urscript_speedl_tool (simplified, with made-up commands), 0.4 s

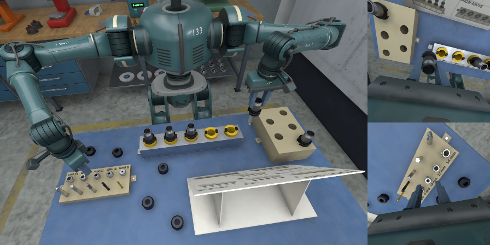R -367 579 285, -1 100 0, -79 0 61, 34. L 246 453 463, 1 100 0, -99 1 -13, 32. Base. Camera 690, -2 77 64, 100 3 0

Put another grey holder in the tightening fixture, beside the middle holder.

right: speedl(in_tool([0.000, 0.000, 0.000, 0.00, 0.00, 0.00]), a=5)
right: rq_move(175)
left: speedl(in_tool([-0.013, 0.210, -0.007, 0.00, 0.00, 0.00]), a=5)
left: rq_move(207)
set_base([0.000, 0.000, 0.000])
